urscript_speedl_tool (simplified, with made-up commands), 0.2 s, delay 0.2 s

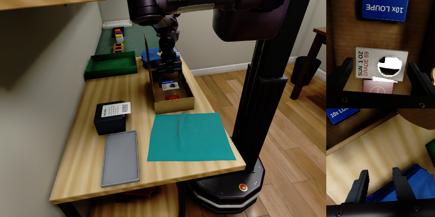R -18 408 1028, -26 96 -5, -93 -24 28, 37. L 4 488 815, 1 100 0, 99 -1 13, 85. Base. Camera 548, -4 62 79, 100 6 0

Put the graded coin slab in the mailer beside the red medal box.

right: speedl(in_tool([0.000, 0.000, 0.000, 0.00, 0.00, 0.00]), a=5)
right: rq_move(170)
left: speedl(in_tool([0.001, -0.001, 0.056, -0.01, -0.01, 0.00]), a=5)
left: rq_move(32)
set_base([0.000, 0.000, 0.00])
